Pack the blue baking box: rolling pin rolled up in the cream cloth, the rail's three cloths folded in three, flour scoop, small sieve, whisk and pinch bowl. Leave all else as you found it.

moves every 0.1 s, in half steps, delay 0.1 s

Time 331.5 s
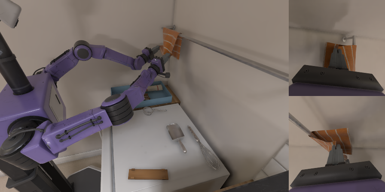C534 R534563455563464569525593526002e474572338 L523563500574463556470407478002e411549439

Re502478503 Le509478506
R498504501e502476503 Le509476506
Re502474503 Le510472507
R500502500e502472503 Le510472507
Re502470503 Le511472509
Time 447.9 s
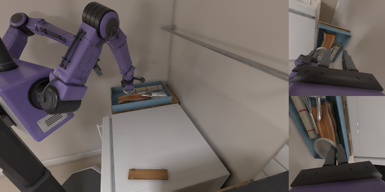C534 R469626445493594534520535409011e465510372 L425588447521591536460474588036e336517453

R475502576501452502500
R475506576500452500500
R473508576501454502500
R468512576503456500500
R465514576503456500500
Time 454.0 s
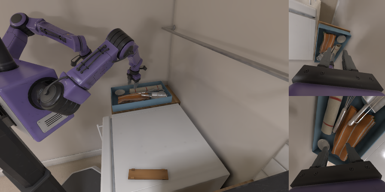C534 R474625470483595526566531431065e474530386 L425588447521591536460475588036e336517453

R577448439497544492507
R575450437497544492500
R574454435495544493508
R575458432494544492500
R571462435495540493500
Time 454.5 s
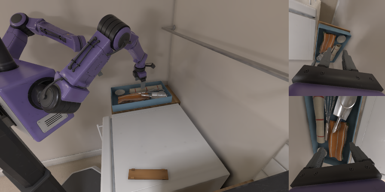C534 R489615458495596528543527414080e472518375 L425588447521591536460475588036e336517453

R553472453497530495500
R530484474
hold
hold
R500500500
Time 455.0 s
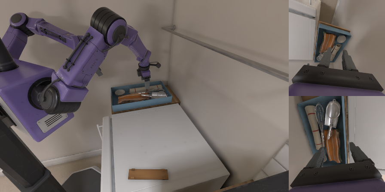C534 R497610450502596527529525408080e470513369 L425588447521591536460474588036e336517453

hold
hold
hold
hold
hold
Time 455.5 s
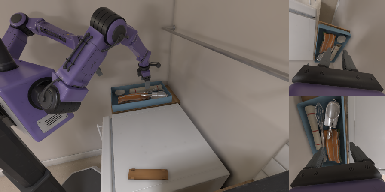C534 R497610450502596526529524408080e470513369 L425588447521591536460474588036e336517453

hold
hold
hold
hold
hold
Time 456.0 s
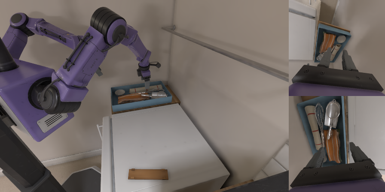C534 R497611450502596526530524408080e470513369 L425588447521591536460475588036e336517453

done
